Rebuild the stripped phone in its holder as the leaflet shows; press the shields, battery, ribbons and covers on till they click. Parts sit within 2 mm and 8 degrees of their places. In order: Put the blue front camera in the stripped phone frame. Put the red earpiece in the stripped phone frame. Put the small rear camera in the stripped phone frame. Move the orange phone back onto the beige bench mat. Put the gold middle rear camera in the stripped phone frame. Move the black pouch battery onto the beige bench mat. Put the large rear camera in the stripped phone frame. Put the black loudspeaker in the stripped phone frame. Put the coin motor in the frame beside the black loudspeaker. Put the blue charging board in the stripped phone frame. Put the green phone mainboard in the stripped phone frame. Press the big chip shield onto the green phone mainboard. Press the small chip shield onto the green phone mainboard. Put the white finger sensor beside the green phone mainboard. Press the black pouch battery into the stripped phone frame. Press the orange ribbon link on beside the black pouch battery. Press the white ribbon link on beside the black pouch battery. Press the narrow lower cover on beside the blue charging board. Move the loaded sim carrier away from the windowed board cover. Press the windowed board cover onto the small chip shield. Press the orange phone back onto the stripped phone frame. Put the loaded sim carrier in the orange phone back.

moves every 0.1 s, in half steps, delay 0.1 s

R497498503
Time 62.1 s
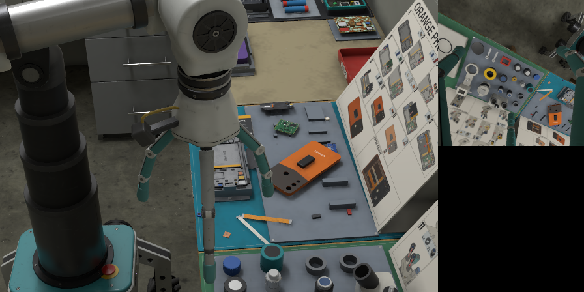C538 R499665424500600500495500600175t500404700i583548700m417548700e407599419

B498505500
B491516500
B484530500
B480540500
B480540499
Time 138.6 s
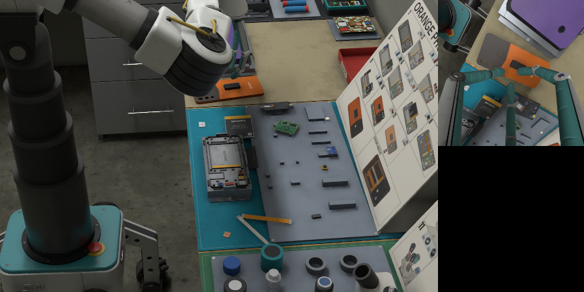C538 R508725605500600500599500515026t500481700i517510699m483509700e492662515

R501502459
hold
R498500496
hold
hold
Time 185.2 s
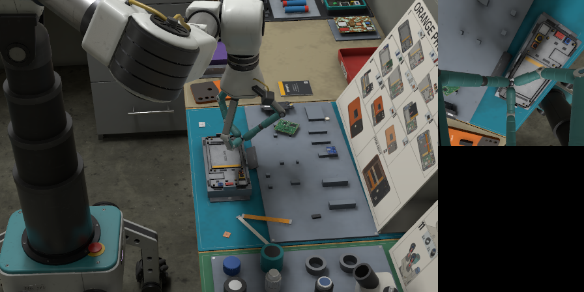C538 R514733543500600500401500486009t500490667i510506668m490506668e480629466

R497508375500422500500
R496522410500444500500
R499532446500464500500
R500528476
R499516492498492499500
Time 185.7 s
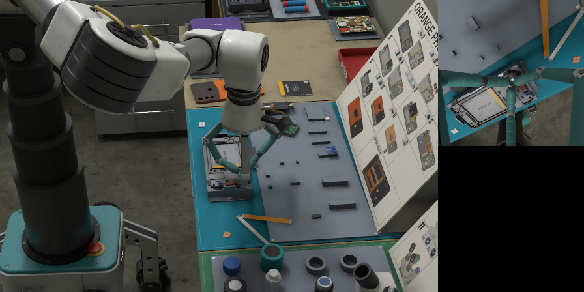C538 R514737522500600501417500445009t500490667i510506668m490506668e467625454

hold
hold
hold
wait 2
R497500503
R497502503
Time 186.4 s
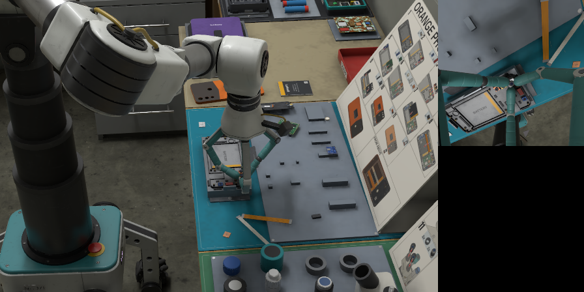C538 R514738521500600500418500443009t500490667i510506668m490506668e467625454

R499504504
R499504502
R499504502
R499504502
R499504502
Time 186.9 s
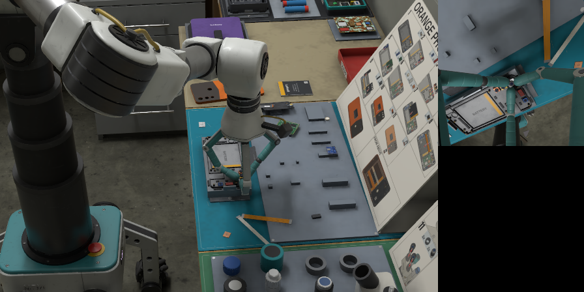C538 R514740522500600500418500443009t500490667i510506668m490506668e467626454

R499504502
R499506502
R499498502
hold
hold
hold
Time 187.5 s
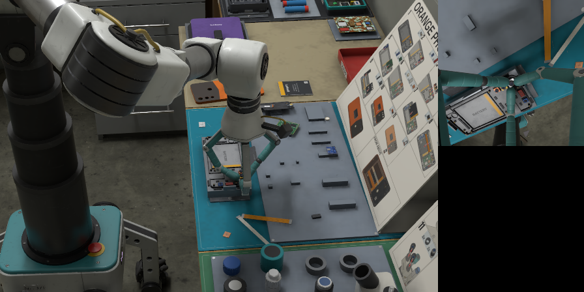C538 R514740522500600500418500443009t500490667i510506668m490506667e467626454

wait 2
R497498500500496500500
R498498499500492500500
R498500499
R497500500500500500500
R496500502500508500500
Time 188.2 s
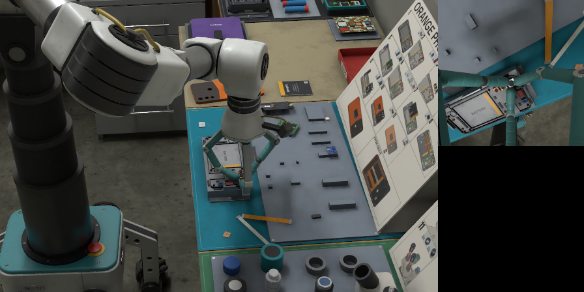C538 R514740522500600501420500440009t500490667i510506668m490505667e467626454

R496500502500514500500
R497500503500508500500
R499500504500494500500
R500500503500488500500
R500500503500494500500
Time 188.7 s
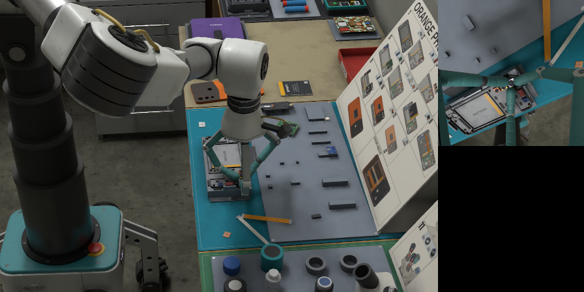C538 R514740522500600501418500443009t500490667i510506668m490506667e467626454

R502500501500506500500
R500500500500512500500
hold
R497498500498502499500
R497498500498496499500
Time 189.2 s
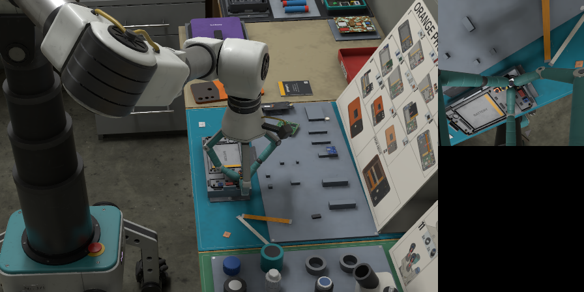C538 R514740522500600501417500445009t500490667i510506668m490506667e467626454

hold
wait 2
Ri496498498m504498498
Rt500501499i499499499m501499499
Rt500499500i501500500m499500500
Rt500498500i501501500m499501500
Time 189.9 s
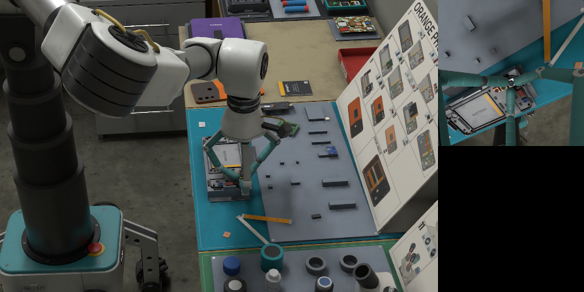C538 R514740522500600500418500443010t500490667i510506668m490505667e467626454

Rt500498500i502502500m498502500
Rt500498500i502502500
Rm498501501
R499496504t500499500i501500500m498501501
R497494503
R497490503m498501501
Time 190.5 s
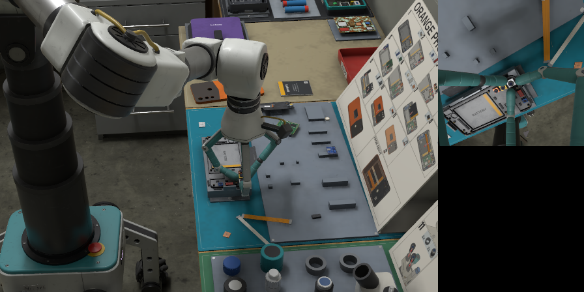C538 R514740521500600500418500443015t500487667i513507668m488507667e467626454

R499484502
R499476502m501500500
R499470502
R497474503t500499501
hold
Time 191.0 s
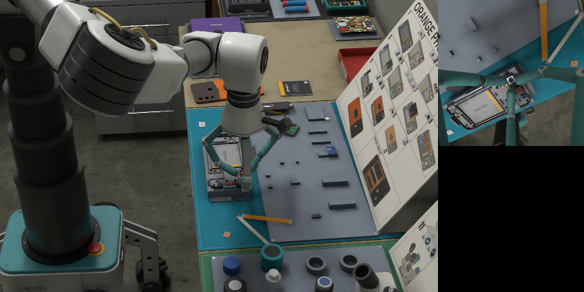C538 R514736521501600500418501443016t500486667i513507668m487507668e466625453

Rt500499500
R499496502
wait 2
R507480498t500501500i498499499m502499499
R519466490500504500500t500504498i495497497m505497497
R555466470500514500500t500501500i499499500m501499500
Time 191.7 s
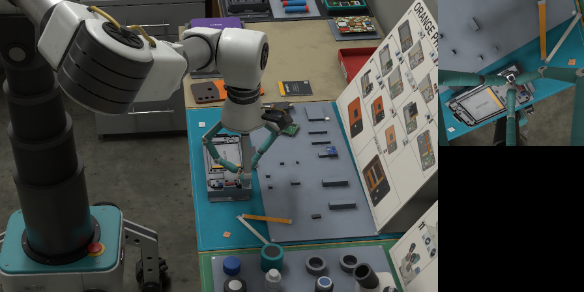C538 R514735521500600500418500443016t500486667i512507667m488507667e466624453

R590478451500526500500t500503499i497498499m503498499
R621490436500538500500t500499502i502501502m498501502
R636498428500544500500t500499501e540494530
R636510428500546500500
R623526434500542500500
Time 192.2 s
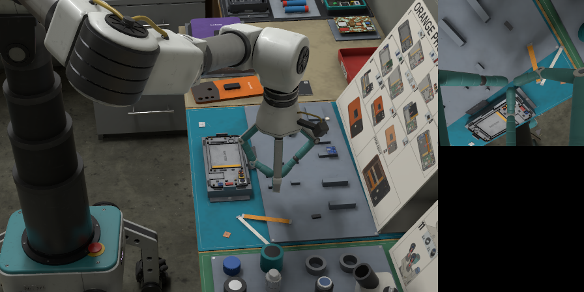C538 R532731512500600500409500459011t500487668i511506667m490506667e469622455

R587542454498532499500
R549550474498520499500
R518538489
R505520497
R500506500
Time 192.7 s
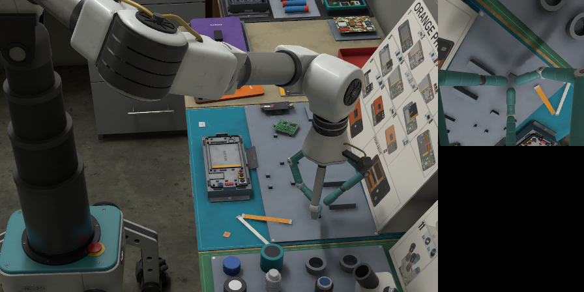C538 R549739503499600501402499479013t500487668i511506668m489506668e477626462

hold
hold
hold
R496508502500498500500
R493520502500494500500
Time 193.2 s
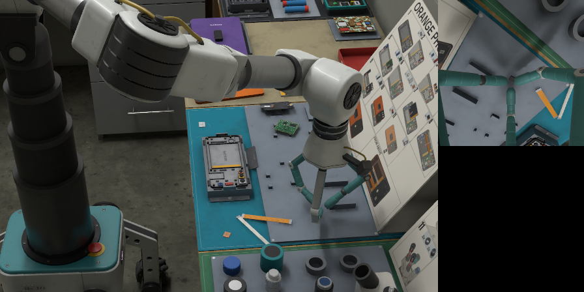C538 R550740502500600500402500479013t500487668i511506668m489506668e477626462

R493522502
R496518502
R499510502
R499508502
hold
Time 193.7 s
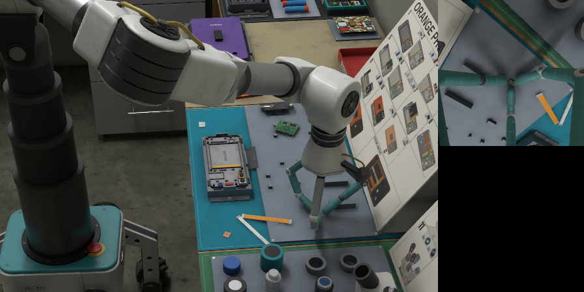C538 R549744502500600500403500477013t500487668i511506668m489506668e477628463

R499502502
hold
hold
hold
Rt500503500i497499500m503499500
R497496503t500505500i495498500m505498500
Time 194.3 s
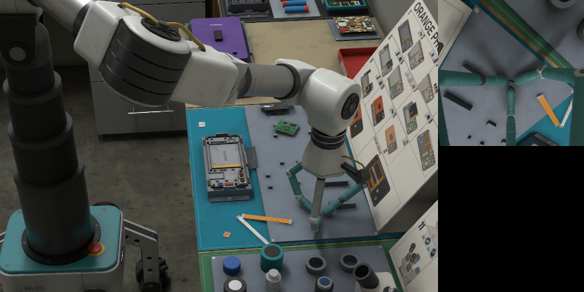C538 R549745502500600500403500477013t500487668i511506668m489506668e477629463

Rt500505500m505497500
Rt500505500i500500499m500500499
Rt500505500
Rt500501499i497499498m503499498
Rt500501498i494497497m506497497
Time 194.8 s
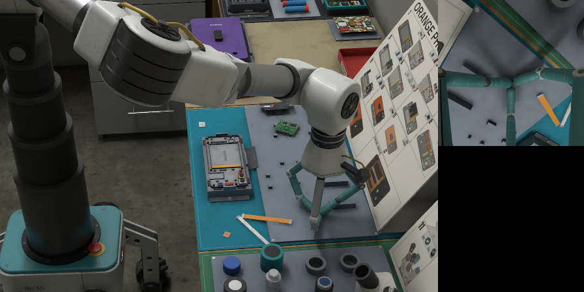C538 R549745502500600500403500477005t500495667i510505667m491505667e477629463

Rt500501498i493496497m507496497
hold
Ri493498497
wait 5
Ri493499497
R499496502
R499494502
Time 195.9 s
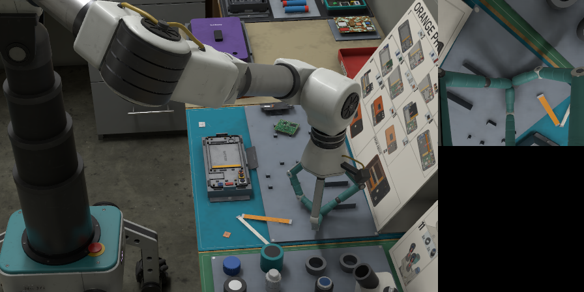C538 R549745502500600500403500477004t500495666i510503668m491503668e477629463

R499492502
R497488503
R495474503
R492456509498504499500
R475442532498520499500e487474484
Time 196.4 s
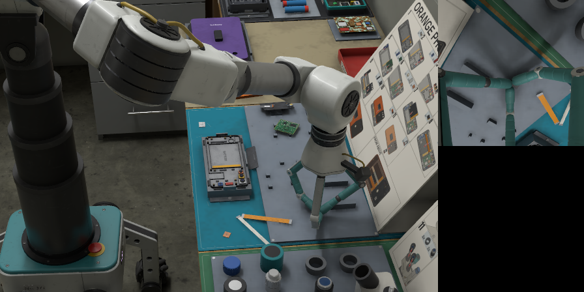C538 R549743503500600500403500477004t500495666i509503668m491503668e477628463

R456438560500542500500e487476484
R437452588500568500500e491486489
R425472605500590500500e498502499
R423488608500602500500e505512507
R424496606500608500500e509516511
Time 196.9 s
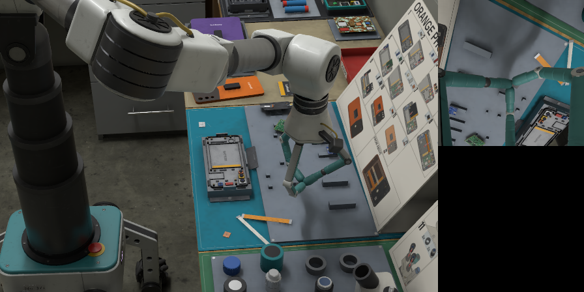C538 R541733514501600500400501509004t500495666i509503668m491503668e475624460

R427498603502610501500e514522517
R428498602502610501500e514524517
R425498602502610501500
R425498605500608500500
R421502606500602500500
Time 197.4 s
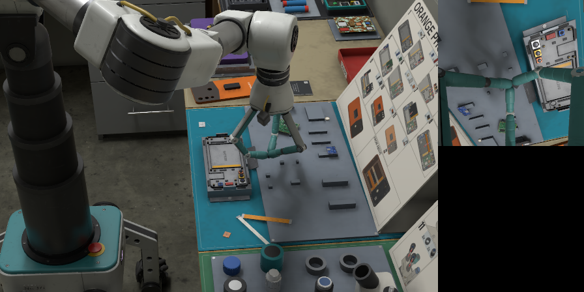C538 R526733535500600500434500575004t500495666i509503668m491503668e478629464

R427506603500592500500
R442520579502570501500
R461532551502546501500
R481528526502526501500
hold
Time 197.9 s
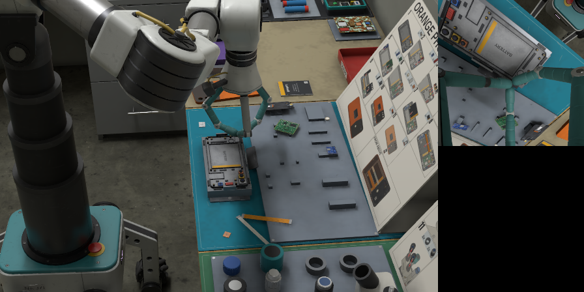C538 R513736553500600500486500599004t500495666i509503668m491503668e482638471

hold
R499500502
R499498502498500499500
hold
R499498502
